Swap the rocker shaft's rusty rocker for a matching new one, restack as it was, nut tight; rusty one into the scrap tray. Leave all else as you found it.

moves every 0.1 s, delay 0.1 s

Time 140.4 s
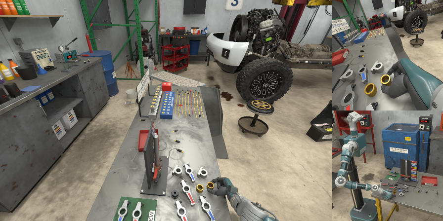C533 R552674348434564539551500586015t515525624i515566625m507545562r490543556l478541551e606614240

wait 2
R499500500t502513497i502487497
Rt501505499i501496499
Rt500499500i500501500
Rt499499500i500501500
Rt500498500i500502500
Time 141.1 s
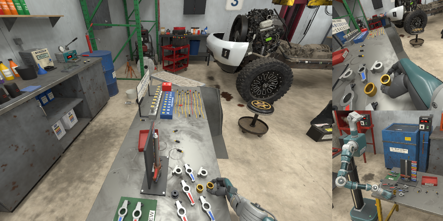C533 R552674348434564539551500586019t515523625i515568626m507545562r490543556l478541551e606614240

Rt500498500i500502500
Rt500495500i500506500m500499502r500499502l500499501
R499499499i500506500m500499505r500497503
Rm500499506r500498506l500499504
Rm500500506r500499504
R499498499m499500506r500500503l501499506
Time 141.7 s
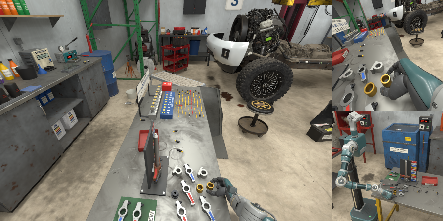C533 R552674348434564539551500586026t515518625i515575626m507544569r490540561l478540555e606614240

R499491499m499499505r500501504
R498483499r500500504l501499504
R493473500500501499500m500500502l500500502
R485467501500503500500r500500502l500500501
R470469502500506500500
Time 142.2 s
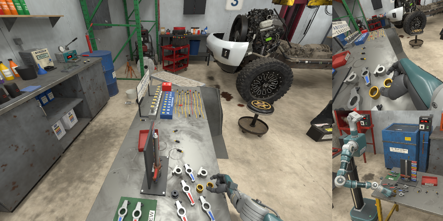C533 R548662349436565541554500584026t515518625i515575626m506544574r490540566l478539559e609610241

R457476503500509500500e480524509
R450480505500511500500e469534513
R449482505500512500500e461536516
R449483505500511500500e455535518
R449483505501511500500e450533520
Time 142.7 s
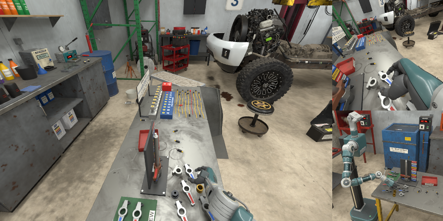C533 R525653352444565552568500573026t515518625i515575626m506544574r490540566l479539559e592627248

R449483504501511500500e446529522
R449483504500511500500e443524523
R451487504500509500500e445517522
R455491504500507500500e452511519
R466496503
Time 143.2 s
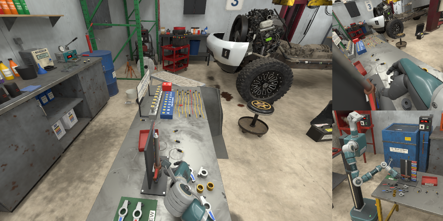C533 R500645355454564561580500560026t515518625i515575626m506544574r490540566l479539559e563638259

R477498501
R489500500
hold
R499500499
hold
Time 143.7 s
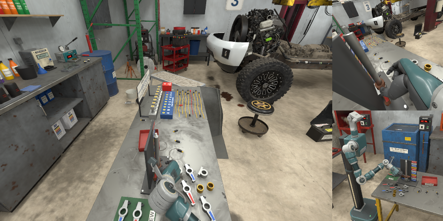C533 R494645356454564561580500560026t515518625i515575626m506544574r490540566l479539559e558639261

hold
R495505503
R491512508
R489517509
R491520508500501500500
R496519506e497500502
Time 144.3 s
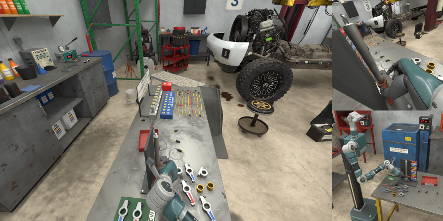C533 R491651359454564561580500560026t515518625i515575626m506544574r490540566l479539559e554639262

R501515505
R502509507
R500504508t499501500
R498501505
hold
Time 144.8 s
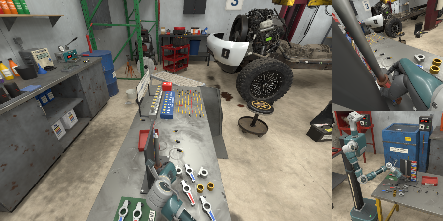C533 R491657363455564562581500559027t515518625i515575626m506544574r490540566l479539559e553639263

hold
Rt499502500
Rt500501500i500497500
Ri500495500
Ri500494500
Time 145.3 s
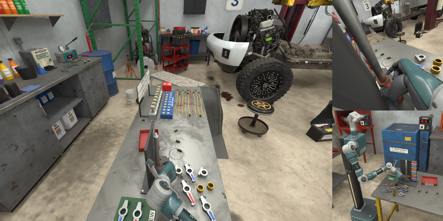C533 R491657363455564562581500559025t515518625i515573626m506544574r490540566l479539559e553639263

Ri500494500
Ri500494500
Ri500494500
Ri500494500
Rt501507499i501494498
Rt502521496i503482494m500500498r500500498l500500498
